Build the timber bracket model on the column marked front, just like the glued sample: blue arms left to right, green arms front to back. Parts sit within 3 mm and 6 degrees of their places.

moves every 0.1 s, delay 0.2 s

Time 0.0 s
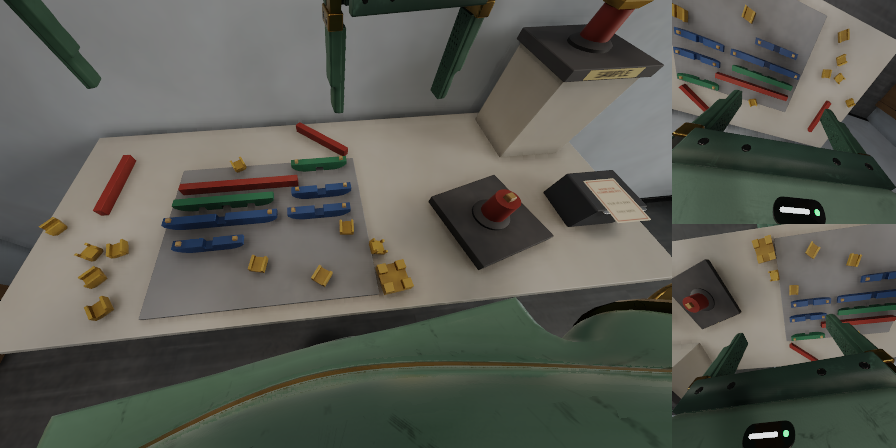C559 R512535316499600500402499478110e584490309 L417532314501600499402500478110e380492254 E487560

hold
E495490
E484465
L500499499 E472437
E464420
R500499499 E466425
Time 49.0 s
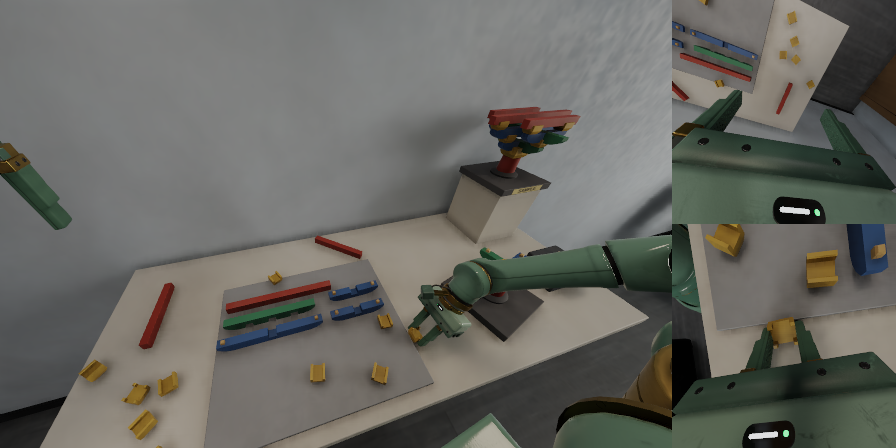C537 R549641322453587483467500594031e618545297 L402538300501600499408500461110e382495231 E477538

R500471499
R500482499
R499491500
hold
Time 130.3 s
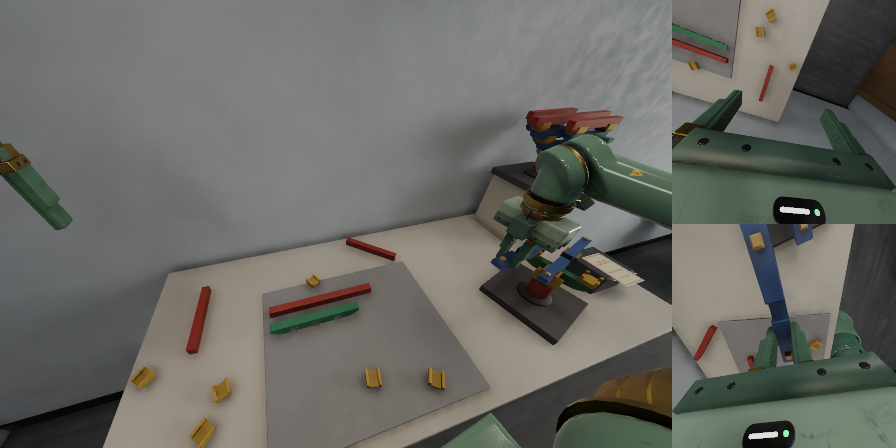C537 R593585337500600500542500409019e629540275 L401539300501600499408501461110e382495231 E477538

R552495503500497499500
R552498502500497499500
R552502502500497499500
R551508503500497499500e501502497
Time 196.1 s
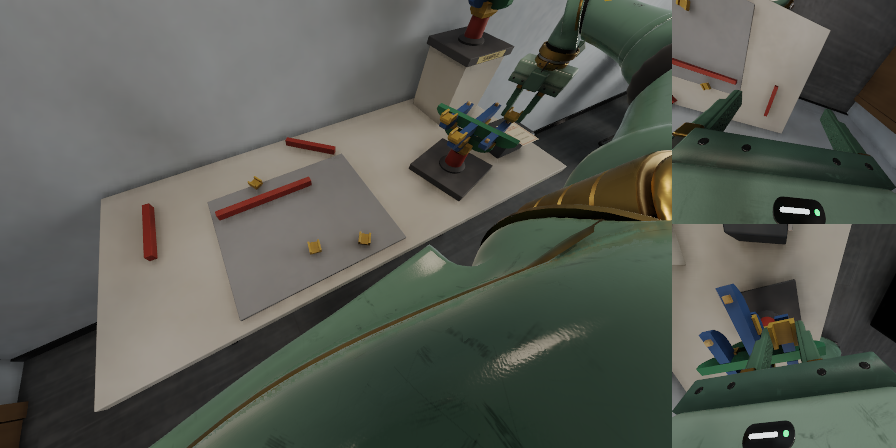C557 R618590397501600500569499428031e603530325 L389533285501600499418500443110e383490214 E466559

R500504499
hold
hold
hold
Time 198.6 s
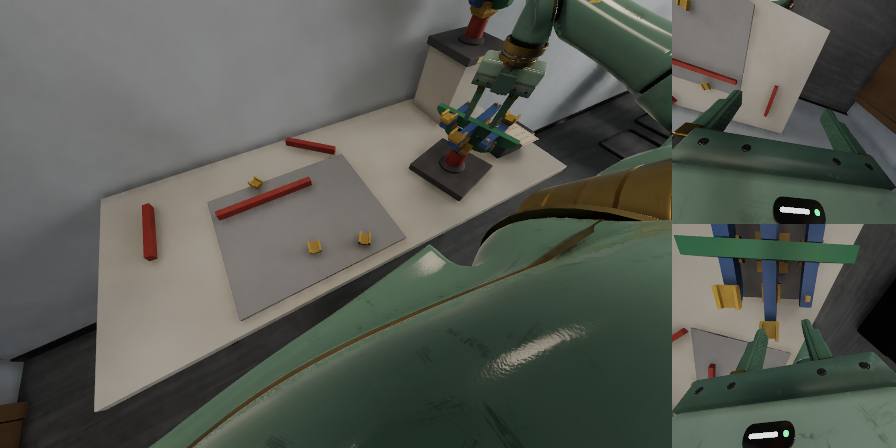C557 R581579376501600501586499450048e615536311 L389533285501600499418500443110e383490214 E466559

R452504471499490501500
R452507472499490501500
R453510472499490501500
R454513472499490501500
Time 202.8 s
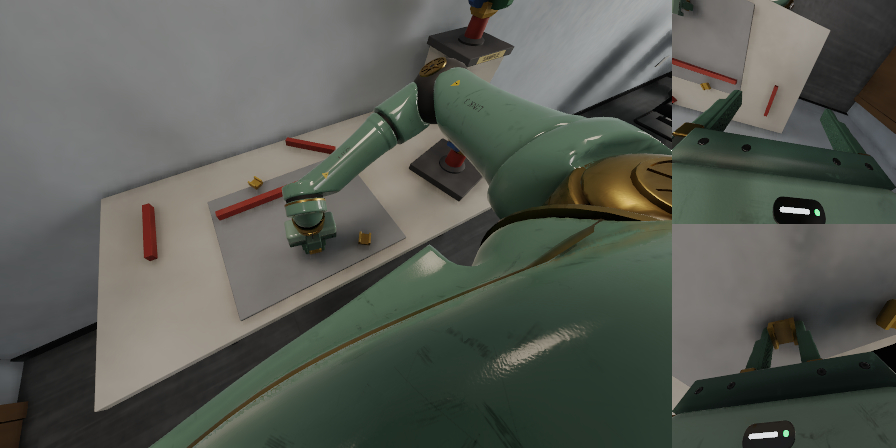C557 R482636317500600499597500524031e540546346 L389533285501600499418500443110e383490214 E466559

R500472500
R500477499
R500485499
R500493500
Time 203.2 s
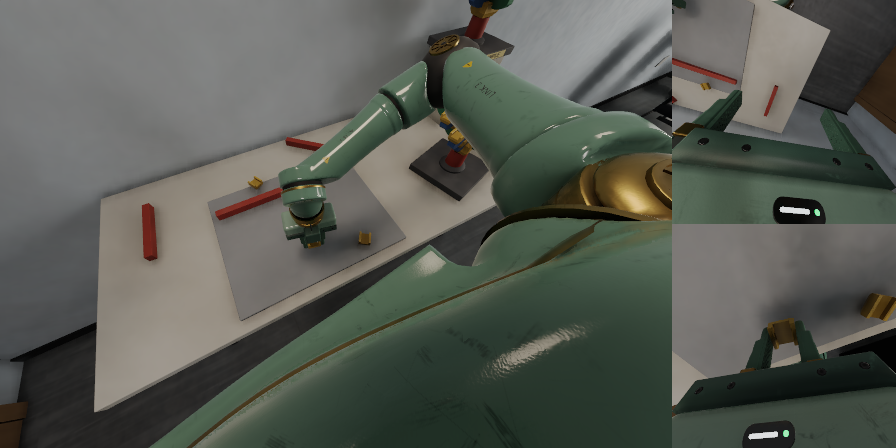C557 R482625317500600500597501525031e541540348 L389533285501600499418500443110e383490214 E466559

hold
hold
hold
R508495503501501500500
R517489507500504500500
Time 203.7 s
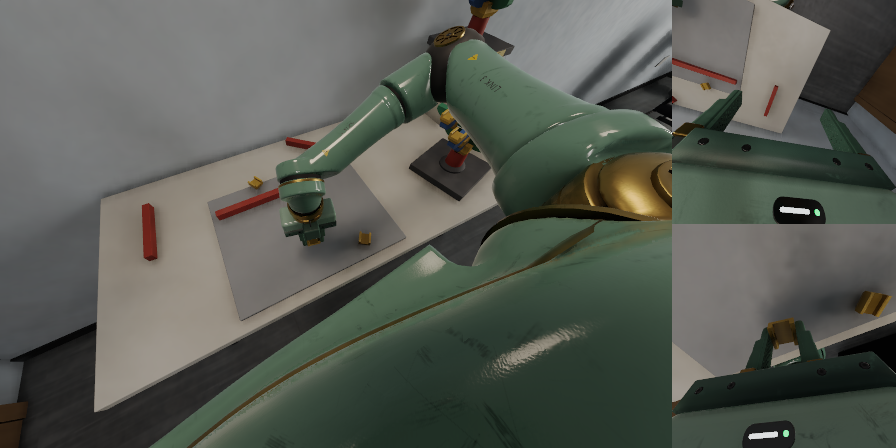C557 R482623317500600499597500525031e542538348 L389533285501600499418500443110e383490214 E466559

R528483513500508500500
R537478518500510500500
R542475520500512500500
R543475520500512499500
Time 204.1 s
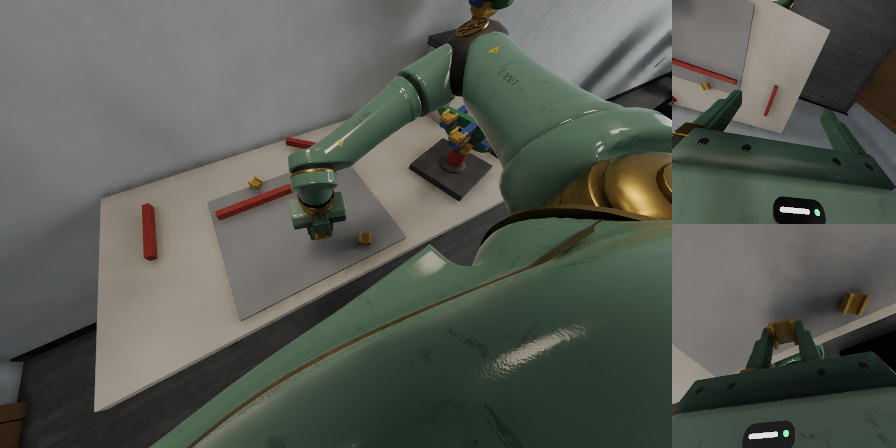C557 R489619321500600500598500518031e551534348 L389533285501600499418501443110e383490214 E466559

R543475520499512499500e554486483
R543475520499512499500e553486479
R543475520500512499500
R543475520500513499500
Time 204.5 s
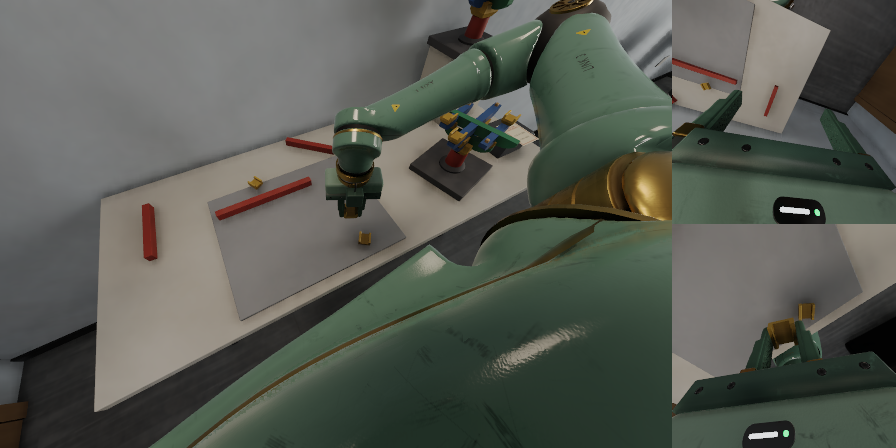C557 R508608331499600500600501500031e576528343 L389533286501600499418501443110e383490214 E466559

R543474520500513499500
R543475520500512499500
R542475521500512499500
R543476522500512499500
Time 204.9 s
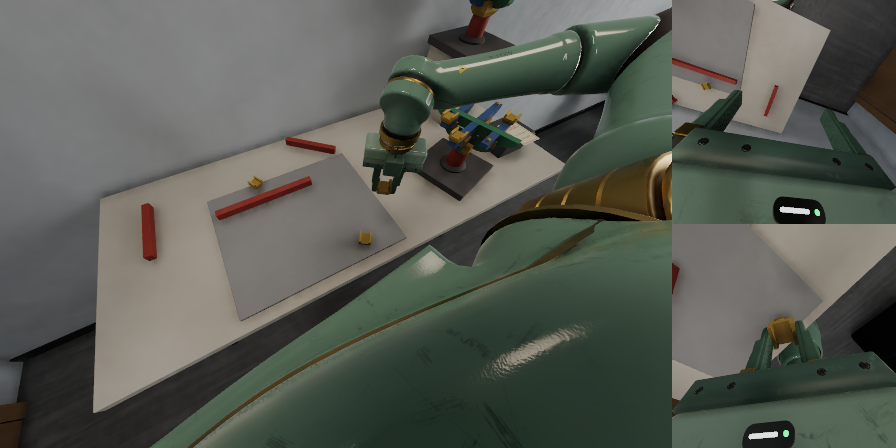C557 R527596340499600500598501481031e599527330 L390532285501600499418501443110e383489214 E466559

R544477522499512499500
R545478523499513499500
R545481523500513498500
R546484523500512498500
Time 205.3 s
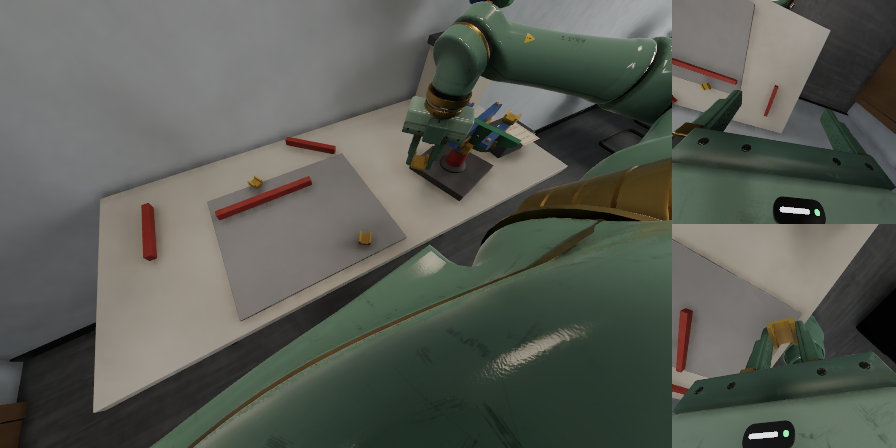C557 R546585349499600500593501464031e611534316 L390532285501600499418501443110e383490214 E466559

R547487524500512499500
R548491525500512499500
R549496525500512499500e504503491
R549501525500513499500e502504495
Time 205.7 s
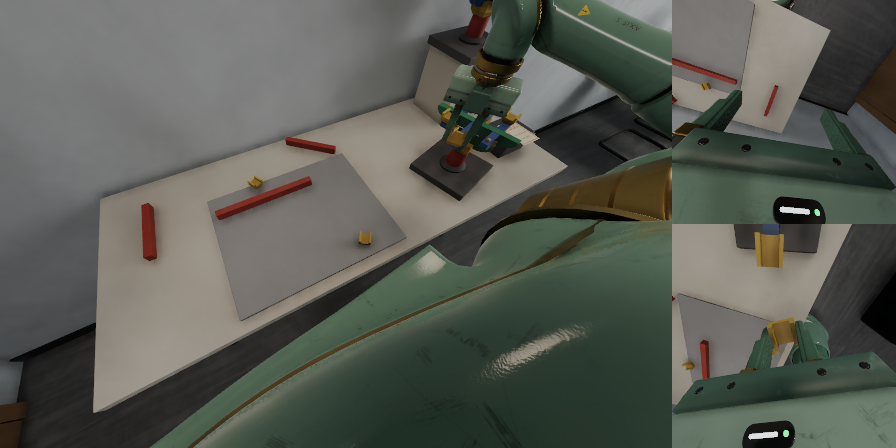C557 R566578360499600499585500447031e616537308 L390532285501600499418501443110e383490214 E466559

R544510522500512499500
R538518519500511499500
R524518512501508499500
R510515505501504499500
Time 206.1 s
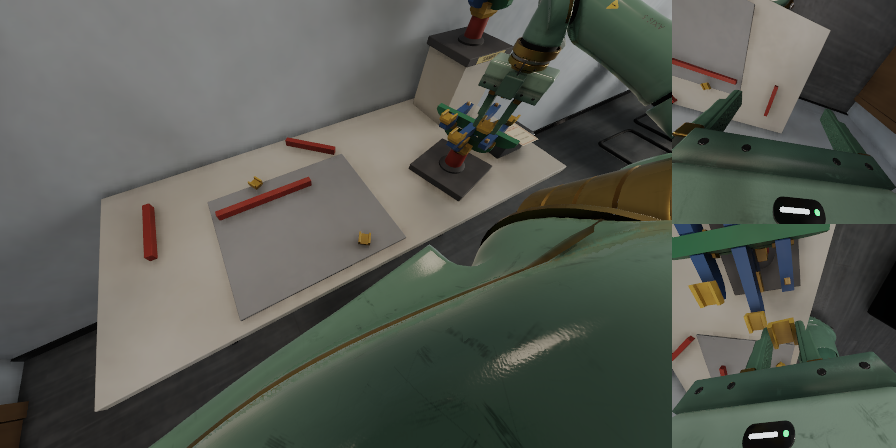C557 R586579370499600499573500432031e617538306 L389533286501600499418500443110e383490214 E466559

R503509501
hold
hold
hold
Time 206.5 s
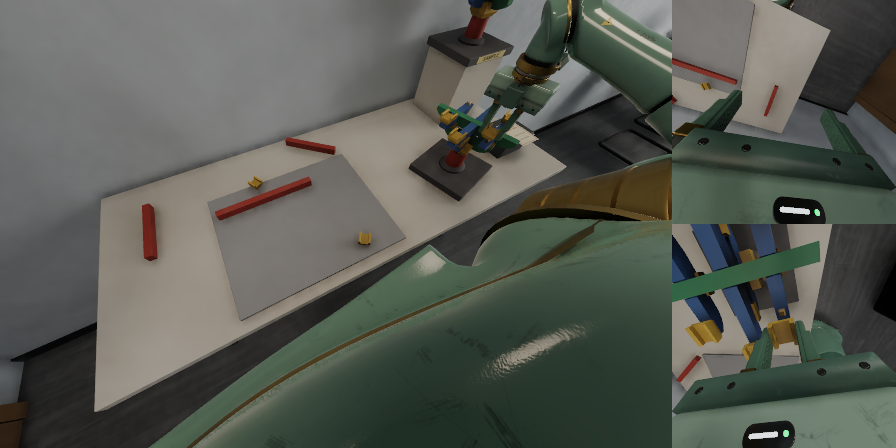C557 R593586374500600499568500427031e617539306 L389533286501600499418500443110e383490214 E466559

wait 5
R503501502
R506504504501501500500
R506505504
R505505503
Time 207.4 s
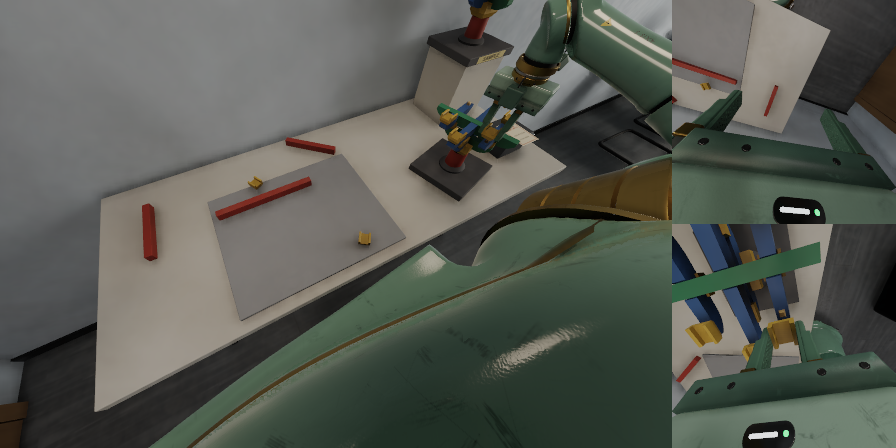C557 R594586374500600499568500427031e617539306 L389533286501600499418500443110e383490214 E466559

R502505502
R500505500
R500505499
R500505500
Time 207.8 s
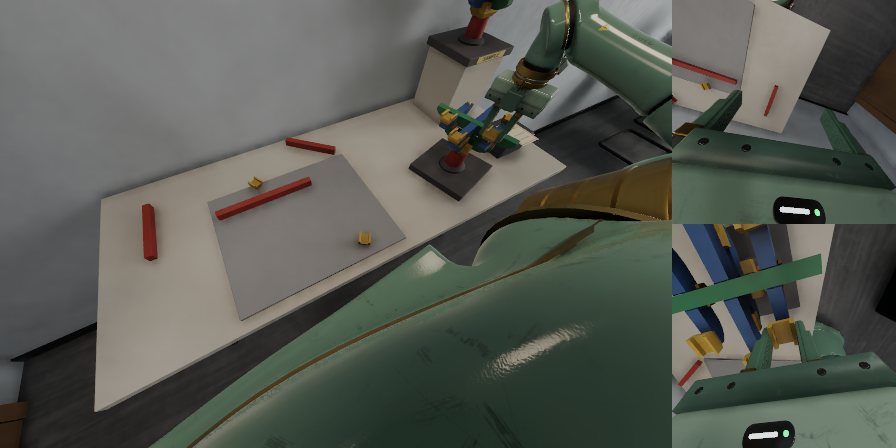C557 R595588376500600500567500426031e617539306 L389533286501600499418500443110e383490214 E466559

R501505501
R501504501
R501502500
hold
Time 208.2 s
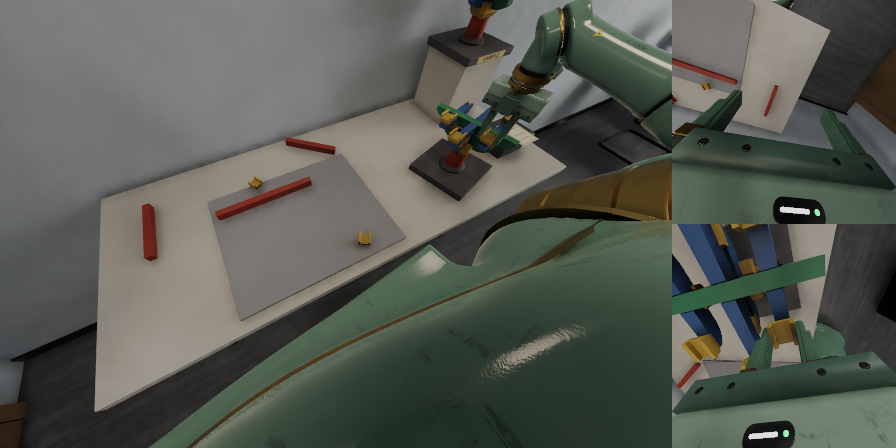C557 R595591376500600500567500426031e617539306 L389533286501600499418500443110e383490214 E466559

hold
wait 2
R500500500500500500514
R500500500500500500513
hold
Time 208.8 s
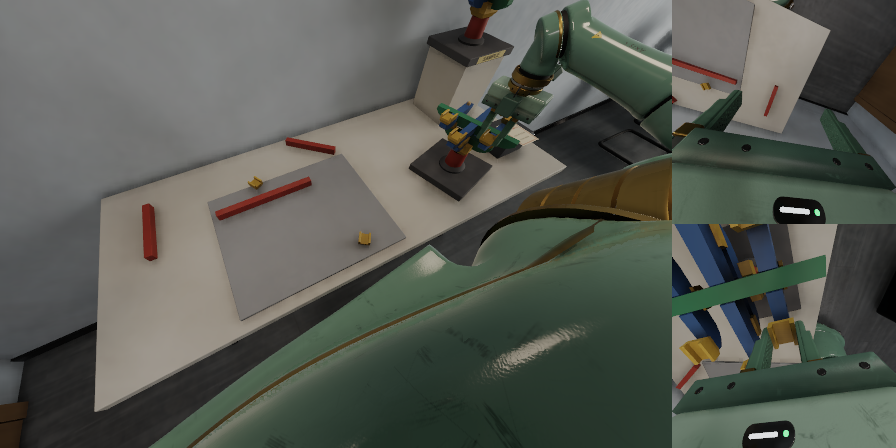C557 R596592376500600500567500426031e617539306 L389533286501600499418500443110e383490214 E466559

hold
R500496499
R500490499
R500483500
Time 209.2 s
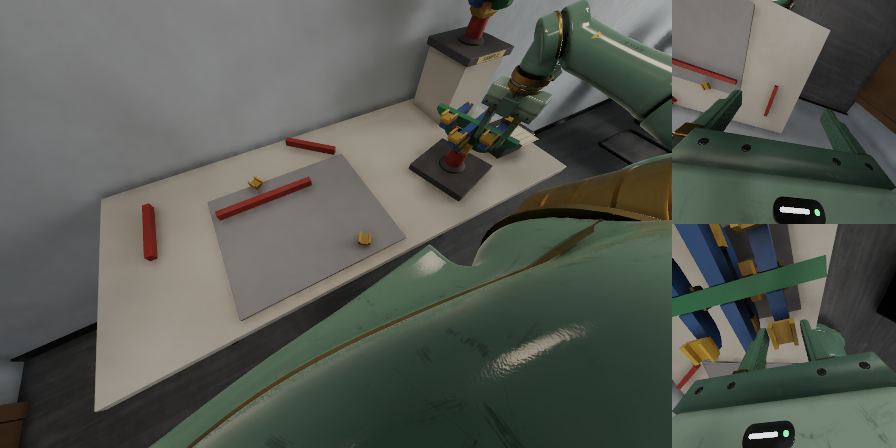C557 R596591376500600500567500426044e617539306 L389533286501600499418500443110e383490214 E466559

R500478500500499500500e499499502
R495479496500498500500
R486483490500496500500
R475489483499494499504
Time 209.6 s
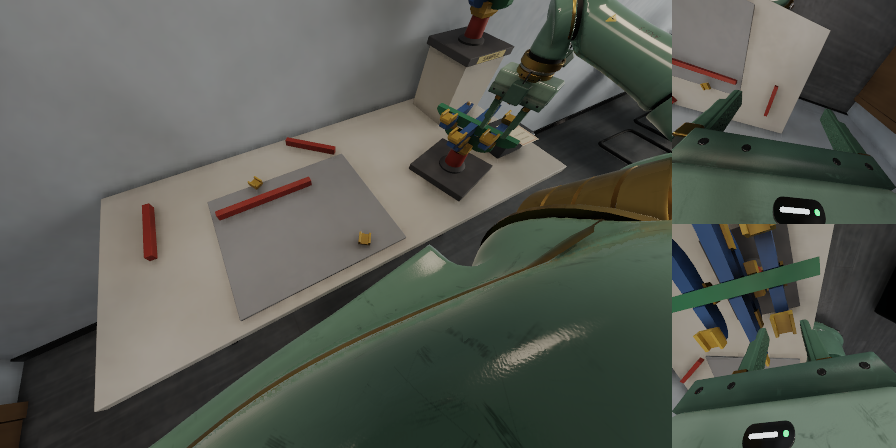C557 R595584376500600501568501427044e617538306 L389533285501600499418500443110e383490214 E466559

R464495476499492500500
R458499472500491500500e500505498
R457500471500490500500
R457501471499491501500
